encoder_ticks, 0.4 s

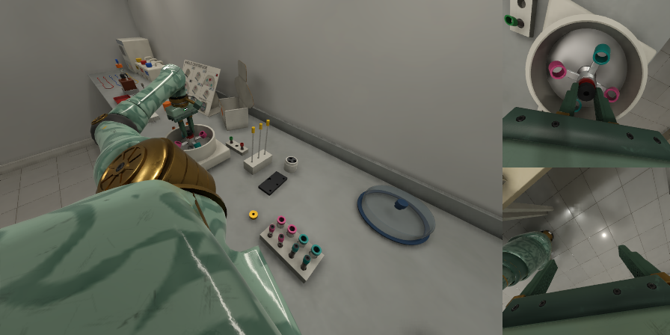R joints 92 31 80 94 48 132 8, 198 -677 196, 0 0 -100, 0 -100 0, 110. L joints 126 117 -98 70 117 -125 -65, 146 764 147, 0 1 -100, -87 -49 0, 28. Torso joints 287. Base. Head 65 43. Camera 122 75 527, 31 66 -68, 91 -42 0
3089,2403,2958,3114,2593,3545,2143,110,3479,3381,936,2842,3378,626,1308,28,287,0,0,2048,2786,2537

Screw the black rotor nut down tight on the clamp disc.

3090,2403,2958,3115,2593,3545,2143,110,3496,3381,932,2841,3373,615,1282,18,287,0,0,2048,2786,2537
